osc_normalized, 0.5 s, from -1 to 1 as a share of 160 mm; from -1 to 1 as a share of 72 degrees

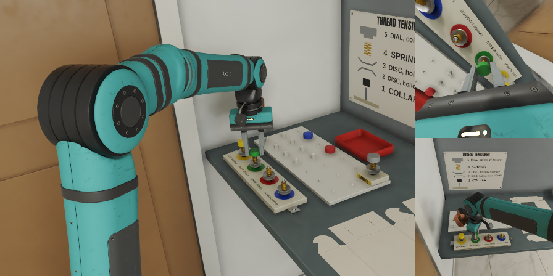R 543 475 67, 0 0 -100, -89 46 0, 29. Camera 163 -444 600, 24 87 -43, 94 -32 -14

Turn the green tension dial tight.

[0.000, -0.002, -0.001, -0.001, -0.001, -0.802, 0.58]
